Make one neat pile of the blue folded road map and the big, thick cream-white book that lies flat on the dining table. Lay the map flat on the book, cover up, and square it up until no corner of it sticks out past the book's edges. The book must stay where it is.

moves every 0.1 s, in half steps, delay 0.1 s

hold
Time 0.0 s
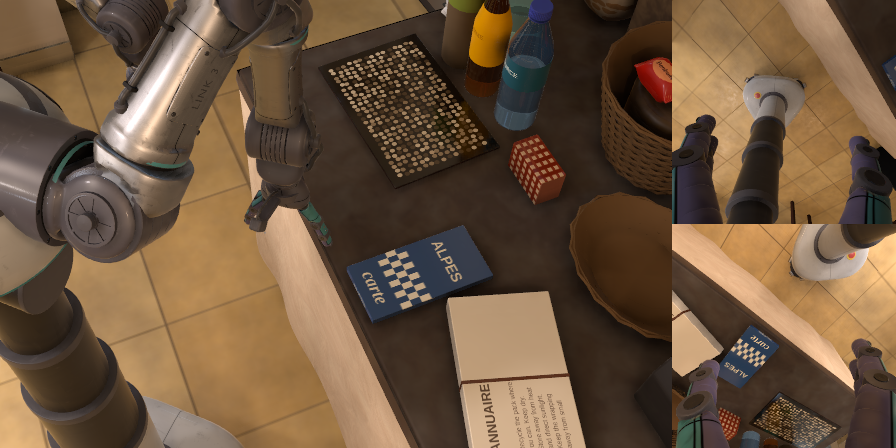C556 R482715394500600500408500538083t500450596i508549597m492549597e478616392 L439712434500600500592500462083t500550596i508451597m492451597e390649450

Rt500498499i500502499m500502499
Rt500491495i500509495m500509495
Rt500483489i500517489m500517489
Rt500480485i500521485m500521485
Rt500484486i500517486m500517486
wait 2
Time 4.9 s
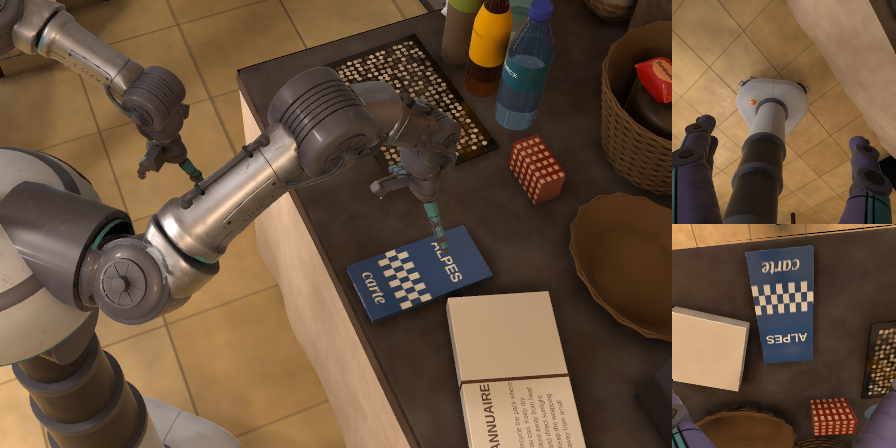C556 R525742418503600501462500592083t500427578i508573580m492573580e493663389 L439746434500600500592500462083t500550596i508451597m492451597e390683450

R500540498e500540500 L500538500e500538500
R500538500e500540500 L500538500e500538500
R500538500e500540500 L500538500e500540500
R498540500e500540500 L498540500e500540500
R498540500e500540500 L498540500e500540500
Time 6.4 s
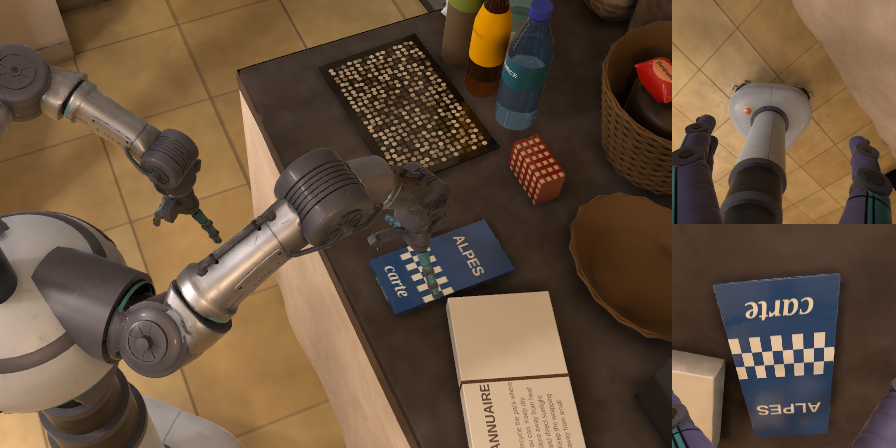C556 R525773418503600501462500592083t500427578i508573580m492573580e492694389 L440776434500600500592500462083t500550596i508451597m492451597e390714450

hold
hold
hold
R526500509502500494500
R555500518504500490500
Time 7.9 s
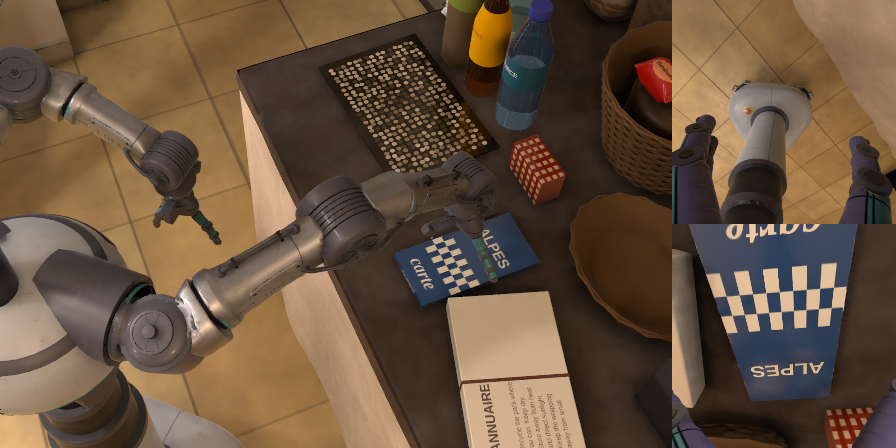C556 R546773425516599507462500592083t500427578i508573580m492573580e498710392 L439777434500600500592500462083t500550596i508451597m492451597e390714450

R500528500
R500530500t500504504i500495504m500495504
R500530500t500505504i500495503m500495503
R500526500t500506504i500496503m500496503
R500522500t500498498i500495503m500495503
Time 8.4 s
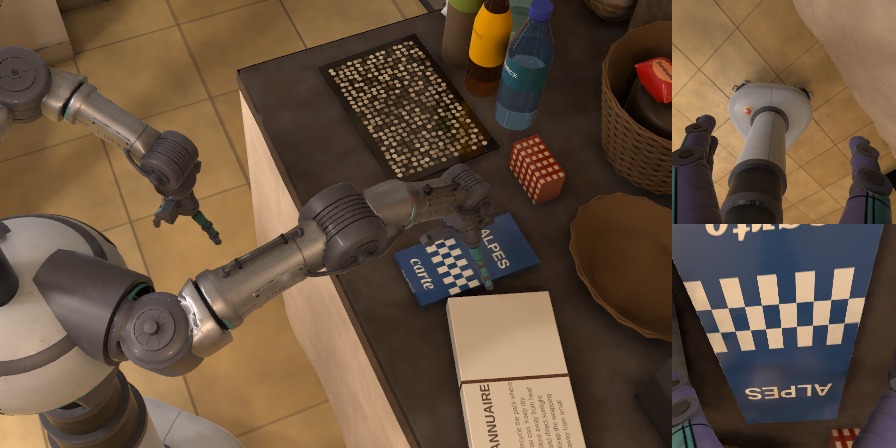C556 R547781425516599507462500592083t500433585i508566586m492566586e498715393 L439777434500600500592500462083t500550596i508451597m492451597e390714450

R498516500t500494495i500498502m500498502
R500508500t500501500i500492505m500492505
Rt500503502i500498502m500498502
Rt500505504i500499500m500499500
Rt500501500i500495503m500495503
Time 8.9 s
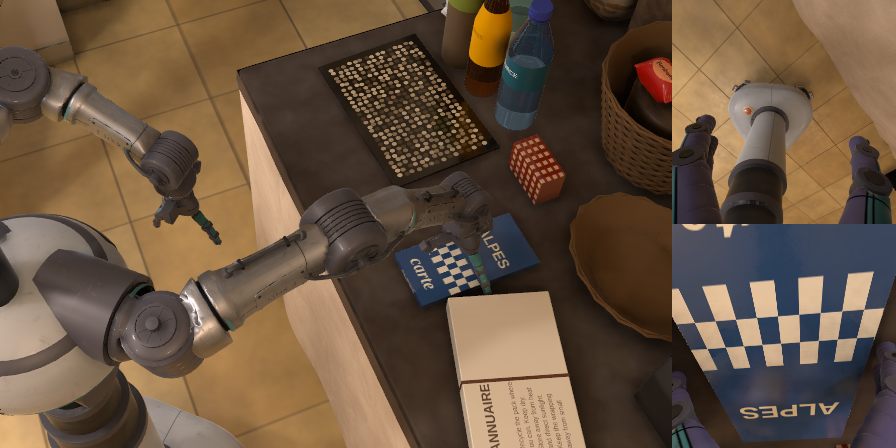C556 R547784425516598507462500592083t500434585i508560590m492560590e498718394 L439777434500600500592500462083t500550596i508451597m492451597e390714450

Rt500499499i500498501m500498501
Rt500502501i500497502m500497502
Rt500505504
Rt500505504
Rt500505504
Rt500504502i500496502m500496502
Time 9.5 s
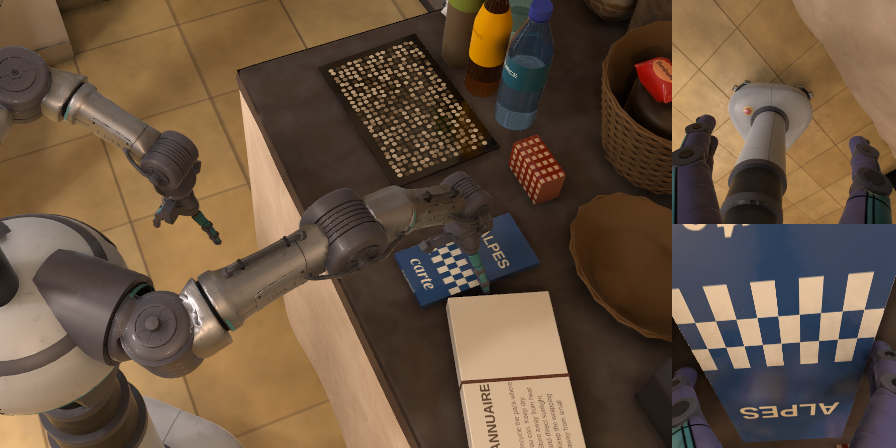C556 R547784425516599507462500592083t500440589i508557592m492557592e498718394 L439777434500600500592500462083t500550596i508451597m492451597e390714450

Rt500501500i500500501m500500501
R498500500t500501500
R498504500m500501499
R500508500
R500506500
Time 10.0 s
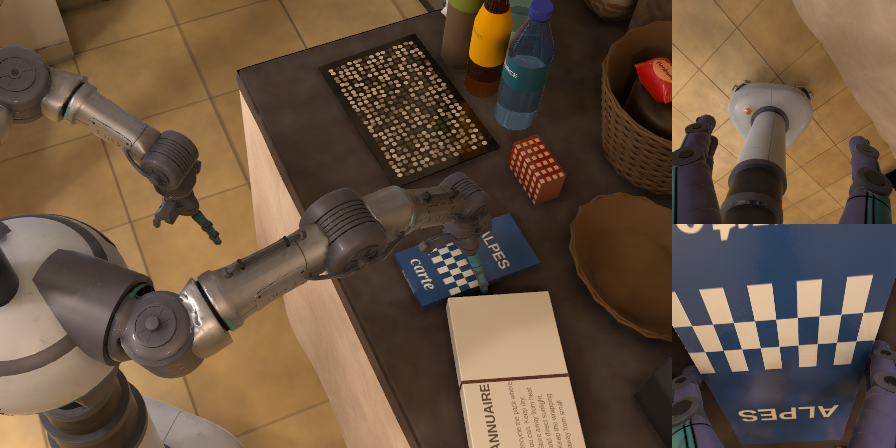C556 R546785425516598507462500592083t500443591i508557593m492556593e498719394 L439777434500600500592500462083t500550596i508451597m492451597e390714450

Rt500500501i500499500
R500502500i500498500
Ri500495502
Rt500500499m500497503
Rt500507504i500494503m500497502
Rt500514506i500489505m500492504
Rt500519507i500485506m500488504
Ri500485506
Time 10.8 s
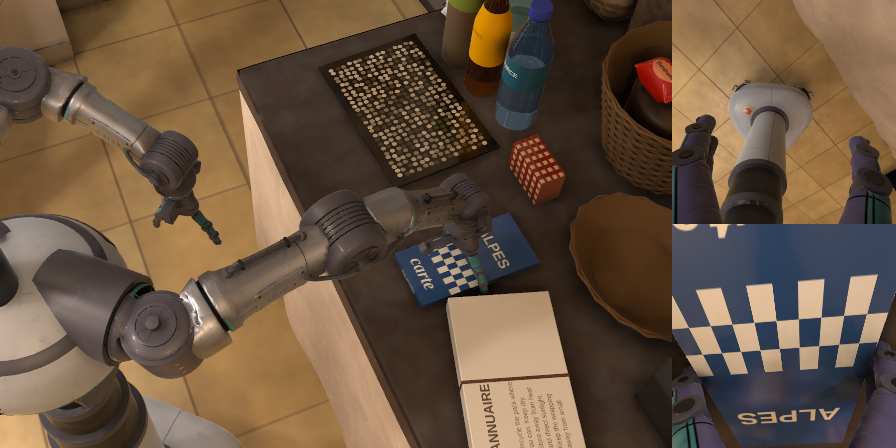C556 R546785425516598507462500592083t500444592i508556592m492555593e498719394 L439777434500600500592500462083t500550596i508451597m492451597e390715450

Ri500484506m500487505
Rt500516506
hold
Rm500487505
hold
R500502498
R500492498
R500480498
R500466500
R498456502
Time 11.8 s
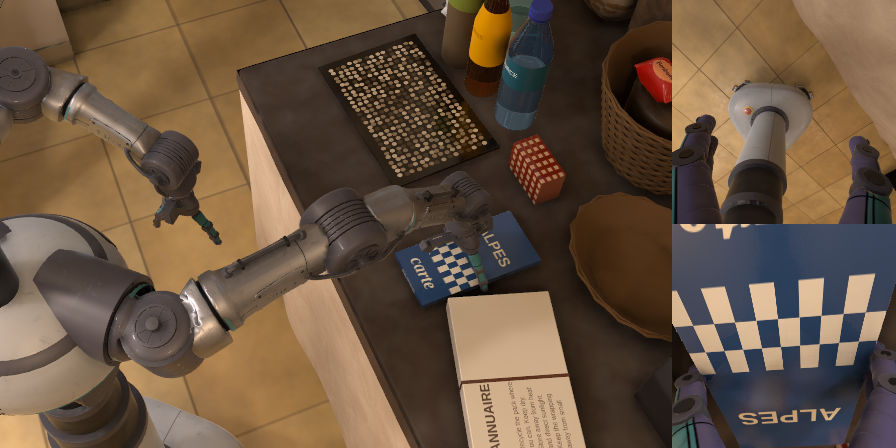C556 R547784425516599507462500592083t500445593i508555593m492554593e498717393 L439777434500600500592500462083t500550596i508451597m492451597e390715450

R498456502
R500462500t500515505i500486505m500486505
R500476500
hold
hold
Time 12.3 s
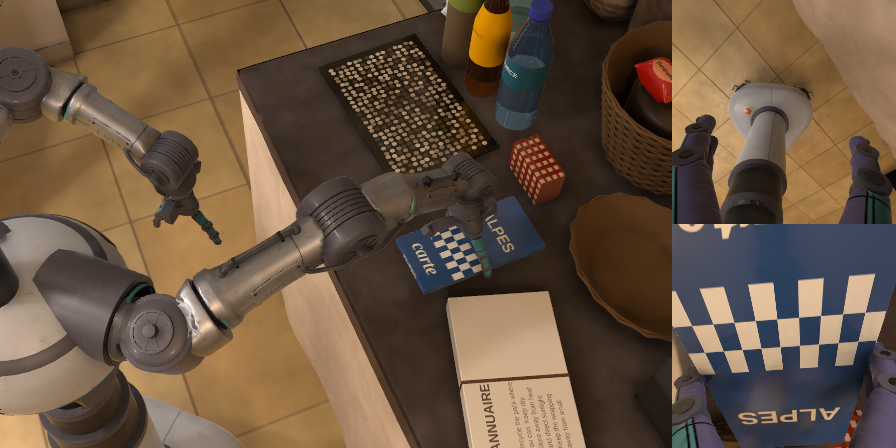C556 R546774425516598507462500592083t500445593i508554593m492554594e498711392 L439777434500600500592500462083t500550596i508451597m492451597e390714450

hold
R502498488500494500500
R505496476500486500500
R507492466500476500500
R509490458500470498500
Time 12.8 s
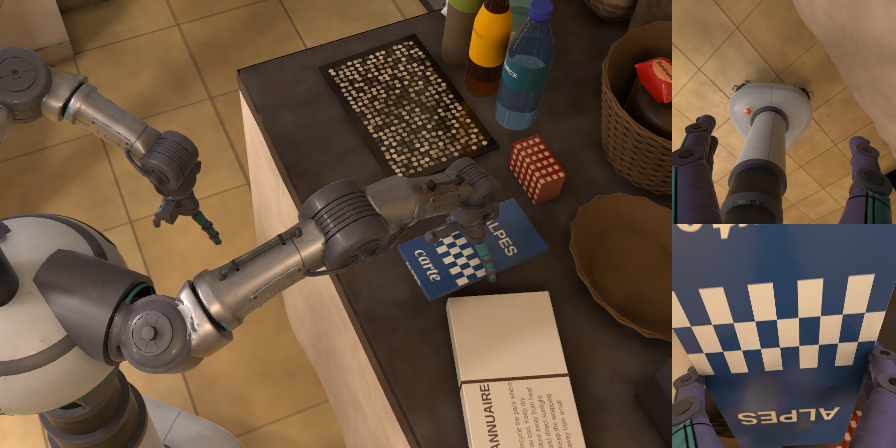C556 R547773422515599508455500589083t500445592i508554593m492554594e498709390 L439777434500600500592500462083t500550596i508451597m492451597e390715450

R510490452500466500500t500515506i500488505m500486505
R510490448500462500500
R510490446500462500500
R512490446500462500500
R512492446498462500500
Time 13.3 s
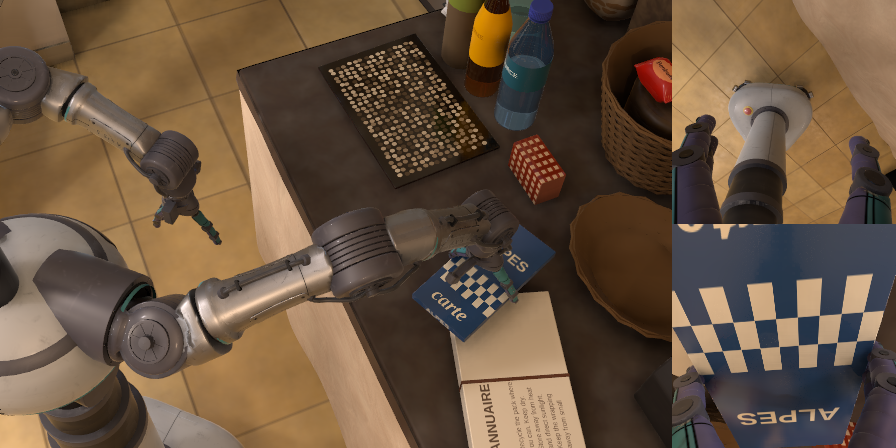C556 R550771409512598513428500569083t500444592i508554594m492553594e502705378 L439777434500600500592500462083t500550596i508451597m492451597e390715450

R512494446498462500500
R512496446500462500500
R512498446500464500500
R512500446500464500500
R512502446500462500500
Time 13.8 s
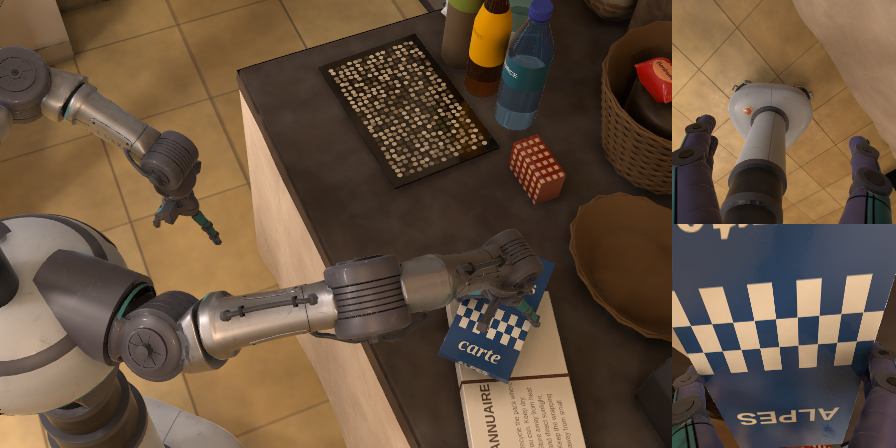C556 R553770394507599516408500540083t500444592i508554594m492553594e504706365 L439777434500600500592500462083t500550596i508451597m492451597e390715450

R512502448500462500500
R512502450500464498500
R509504454500468498500i500489504
R507504458500472500500
R507508464498476500500
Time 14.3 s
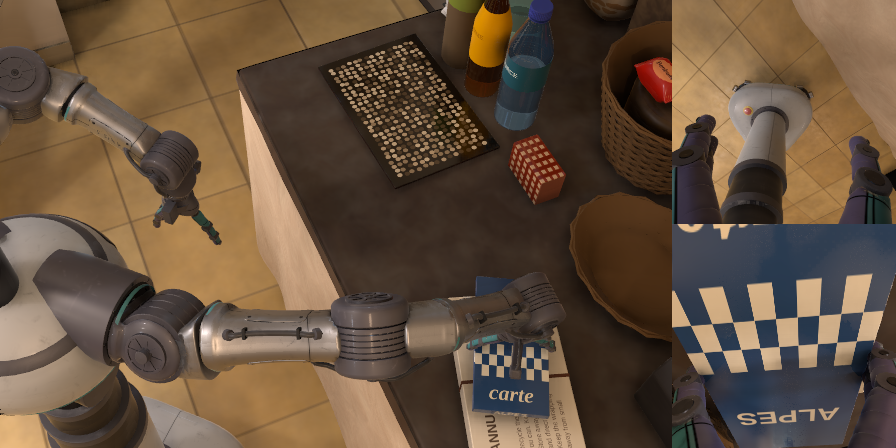C556 R556771381502598518400501508083t500444592i508554594m492553594e506711356 L439777434500600500592500462083t500550596i508451597m492451597e390715450

R507512470498478500500
R505520480500484500500
R502526488500492500500
R500524494
R500518498
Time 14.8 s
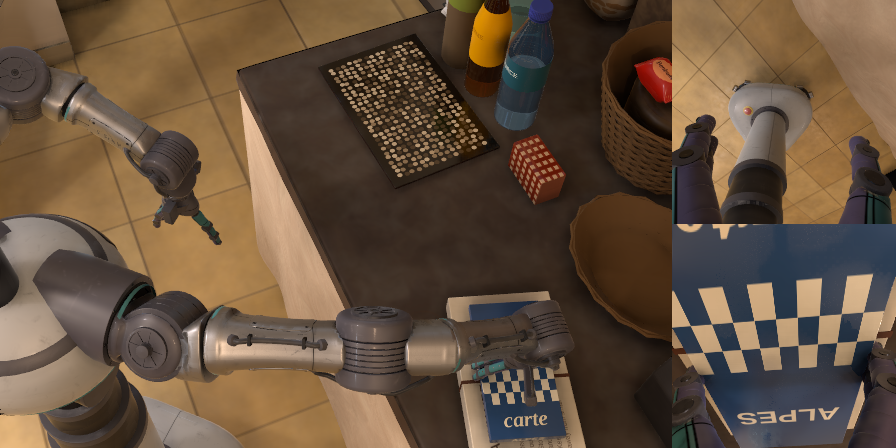C556 R558776375499599517400500493083t500444592i508554594m492553594e506717355 L439777434500600500592500462083t500550596i508451597m492451597e390715450

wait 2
Ri500490504m500485505
hold
Rt500511505i500492504m500489505
Rt500504502i500497502m500496502
Rt500499500i500501500m500501500
R500502500
Rt500500499i500500499m500501499
Rt500500499i500501499
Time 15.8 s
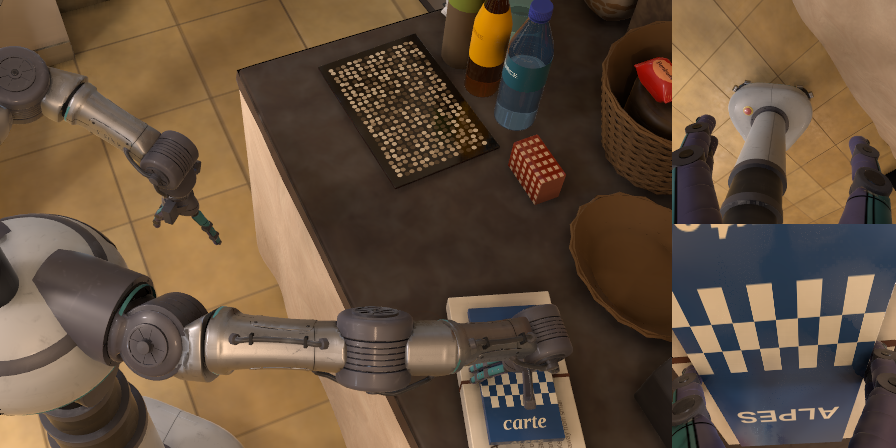C556 R557778375499599517400500493083t500442592i508556593m492555594e507718355 L439777434500600500592500462083t500550596i508451597m492451597e390715450

Rt500498498i500503498m500502498
Rt500493495i500508495m500507495
Ri500510493
Rt500496498
R500496500t500499499i500503498
R500476500i500499500
R498454502i500499501
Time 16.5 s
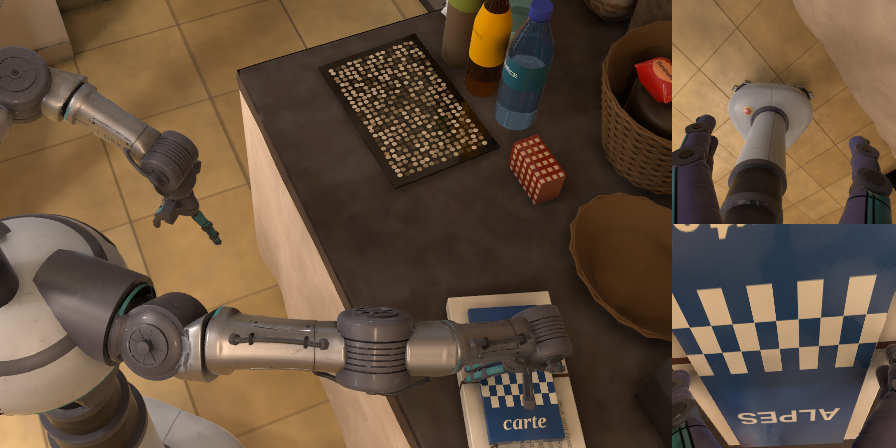C556 R558778375499599517400500494083t500436587i508564587m492562588e507718355 L439777434500600500592500462083t500550596i508451597m492451597e390715450

R490440502m500501500e490456486
R480434499e485442482
R470434497500498500500e477432481
R460438495e468416497
R454448493e462412513
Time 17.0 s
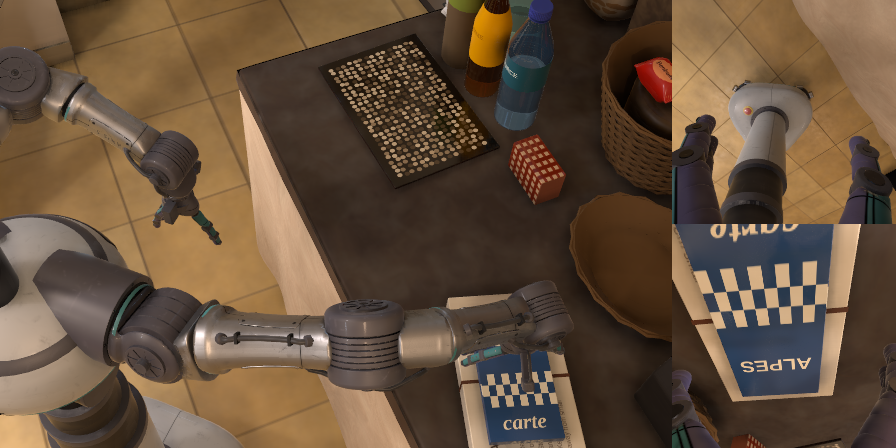C556 R554763375499599517400501493083t500436587i508563588m492563588e503705351 L439777434500600500592500462083t500550596i508451597m492451597e390715450

R460458495500502500500e465428519
R472472497e476456515
hold
R496496500
hold
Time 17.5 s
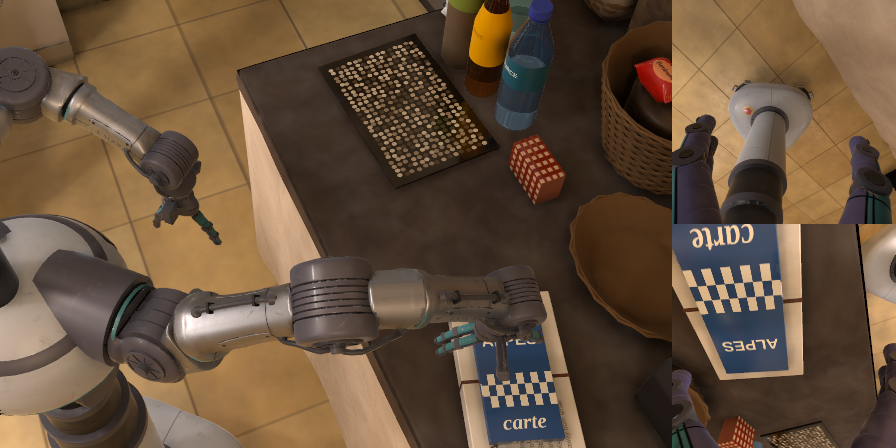C556 R545753374500599517400501493083t500436587i508563588m492563588e496690354 L439777434500600500592500462083t500550596i508451597m492451597e390715450

hold
hold
hold
hold
hold
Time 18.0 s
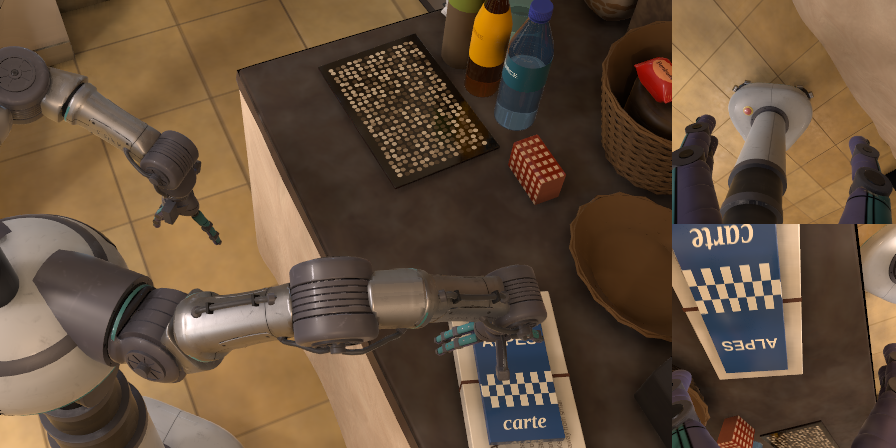C556 R545753374499599517400501493083t500436587i508563588m492563588e496689354 L439777434500600500592500462083t500550596i508451597m492451597e390715450

hold
hold
hold
hold
hold
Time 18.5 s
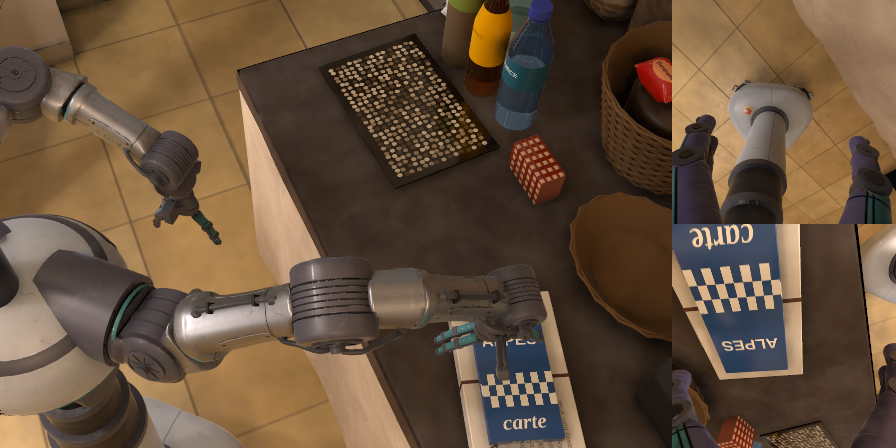C556 R545753374499599517400501493083t500436587i508563588m492563588e496689354 L439777434500600500592500462083t500550596i508451597m492451597e390715450

done
